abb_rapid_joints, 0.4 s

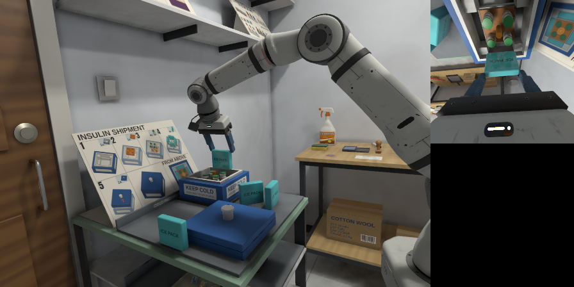R joints 17 33 75 -27 72 96, 625 -269 165, -10 -42 -90, 97 -25 1, 75. Torso joints 401. Camera 331 578 333, 35 -92 -17, -94 -34 -7
MoveAbsJ [16.6,33.0,75.2,-27.1,72.2,96.5], vmax, fine, tool0;
g_MoveTo 75.2;
Set_torso [400.9];

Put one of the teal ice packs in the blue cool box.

MoveAbsJ [16.7,34.8,78.9,-28.1,67.3,99.0], vmax, fine, tool0;
g_MoveTo 65.8;
